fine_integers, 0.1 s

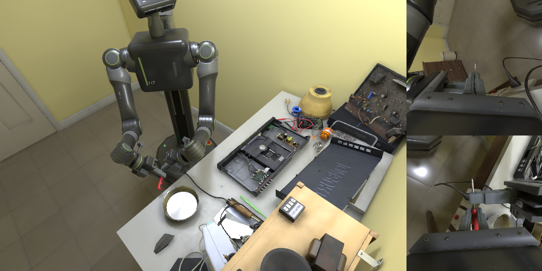R 584 -3 43, 2 60 -80, 7 79 60, 14. L 547 5 47, -7 -76 -65, 2 65 -76, 2. Camera 1127 253 846, -70 -6 -72, 0 100 -9
58426,-280,4286,-1135,-29681,-9976,1380,54720,533,4651,-769,-27991,12875,166

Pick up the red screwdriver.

58357,-210,4288,-1129,-29673,-9988,83,54808,562,4676,-761,-27982,12874,1766
